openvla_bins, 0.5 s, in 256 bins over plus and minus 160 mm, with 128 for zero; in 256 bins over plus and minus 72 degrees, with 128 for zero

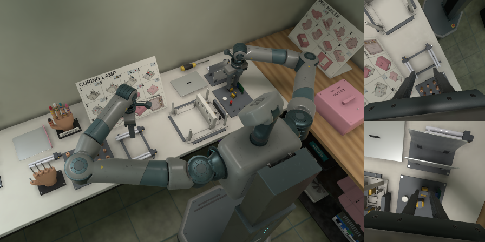R 285 -206 1870, -4 57 82, 86 -40 31, 36. L -230 40 1513, -4 57 82, 13 82 -56, 60. Base. Camera 1464, 4 -57 -82

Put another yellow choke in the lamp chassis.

128 135 138 129 128 128 72 128 128 128 128 128 128 119 128 128 128
